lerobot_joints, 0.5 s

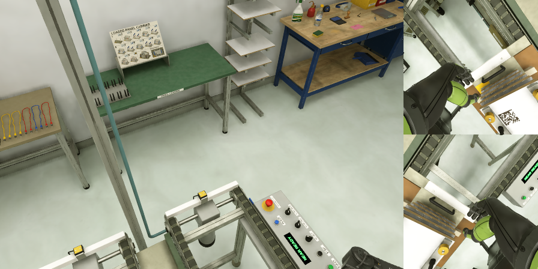R joints 108 49 -83 79 106 -108 124, 505 -253 1139, -1 72 -70, 0 -70 -72, 32, tips 15 24 124, 22 71 125, 4 70 125, -12 71 122, -27 73 109. L joints 107 43 -82 70 103 -108 121, 534 241 1140, -1 -71 -70, -1 -70 71, 32, tips 15 -23 125, 21 -70 125, 4 -70 125, -13 -71 121, -28 -73 109. Torso joints 406. Base. Camera 981 -324 2442, -30 -61 -73, -89 45 -1
{"right_j1.pos": 108.4, "right_j2.pos": 49.1, "right_j3.pos": -83.4, "right_j4.pos": 78.8, "right_j5.pos": 106.3, "right_j6.pos": -107.8, "right_j7.pos": 124.5, "right_grip.pos": 33, "right_thumb_x.pos": 14.9, "right_thumb_y.pos": 23.6, "right_thumb_z.pos": 124.0, "right_index_x.pos": 21.6, "right_index_y.pos": 70.6, "right_index_z.pos": 124.9, "right_middle_x.pos": 4.1, "right_middle_y.pos": 70.4, "right_middle_z.pos": 125.4, "right_ring_x.pos": -12.4, "right_ring_y.pos": 71.0, "right_ring_z.pos": 121.9, "right_little_x.pos": -27.3, "right_little_y.pos": 73.2, "right_little_z.pos": 108.9, "left_j1.pos": 106.8, "left_j2.pos": 43.0, "left_j3.pos": -81.8, "left_j4.pos": 70.2, "left_j5.pos": 103.4, "left_j6.pos": -108.5, "left_j7.pos": 121.2, "left_grip.pos": 33, "left_thumb_x.pos": 15.1, "left_thumb_y.pos": -23.2, "left_thumb_z.pos": 124.7, "left_index_x.pos": 20.8, "left_index_y.pos": -69.9, "left_index_z.pos": 125.0, "left_middle_x.pos": 4.4, "left_middle_y.pos": -70.3, "left_middle_z.pos": 125.3, "left_ring_x.pos": -12.7, "left_ring_y.pos": -70.7, "left_ring_z.pos": 121.4, "left_little_x.pos": -27.8, "left_little_y.pos": -72.9, "left_little_z.pos": 109.2, "t1.pos": 406.2, "forward.pos": 0.0, "left.pos": 0.0, "turn_left.pos": 0.0}

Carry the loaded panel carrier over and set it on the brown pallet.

{"right_j1.pos": 108.4, "right_j2.pos": 49.0, "right_j3.pos": -83.3, "right_j4.pos": 78.6, "right_j5.pos": 106.4, "right_j6.pos": -107.9, "right_j7.pos": 124.4, "right_grip.pos": 34, "right_thumb_x.pos": 15.0, "right_thumb_y.pos": 23.4, "right_thumb_z.pos": 124.0, "right_index_x.pos": 22.2, "right_index_y.pos": 71.0, "right_index_z.pos": 124.9, "right_middle_x.pos": 4.1, "right_middle_y.pos": 70.5, "right_middle_z.pos": 125.5, "right_ring_x.pos": -12.3, "right_ring_y.pos": 70.8, "right_ring_z.pos": 121.9, "right_little_x.pos": -27.3, "right_little_y.pos": 73.3, "right_little_z.pos": 108.8, "left_j1.pos": 106.8, "left_j2.pos": 42.8, "left_j3.pos": -81.7, "left_j4.pos": 69.9, "left_j5.pos": 103.5, "left_j6.pos": -108.6, "left_j7.pos": 121.0, "left_grip.pos": 34, "left_thumb_x.pos": 15.4, "left_thumb_y.pos": -23.7, "left_thumb_z.pos": 124.4, "left_index_x.pos": 20.7, "left_index_y.pos": -70.8, "left_index_z.pos": 125.2, "left_middle_x.pos": 4.4, "left_middle_y.pos": -70.5, "left_middle_z.pos": 125.4, "left_ring_x.pos": -12.7, "left_ring_y.pos": -70.6, "left_ring_z.pos": 121.3, "left_little_x.pos": -27.5, "left_little_y.pos": -73.4, "left_little_z.pos": 109.4, "t1.pos": 406.1, "forward.pos": 0.0, "left.pos": 0.0, "turn_left.pos": 0.0}
